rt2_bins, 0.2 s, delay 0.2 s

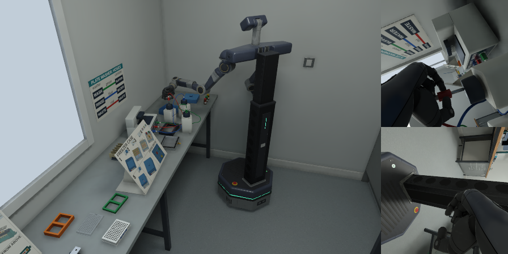R 150 -173 628, 0 71 -71, -100 -6 -6, 13, tips 17 27 106, 17 67 108, 6 43 74, -10 41 66, -22 39 60. L 356 594 1007, -93 17 -32, -17 -99 -5, 4, tips 19 -33 107, 19 -59 108, 6 -45 62, -11 -43 56, -22 -42 51. Base. Camera -1568 1347 1906, 78 -38 -49, -45 -89 -2

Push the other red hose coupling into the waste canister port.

0 128 128 128 128 128 128 220 128 128 128 128 128 128 128 128 128 128 128 128 128 128 128 127 128 128 130 128 128 255 128 128 128 128 128 128 128 128 128 128 128 128 128 128 128 128 128 128
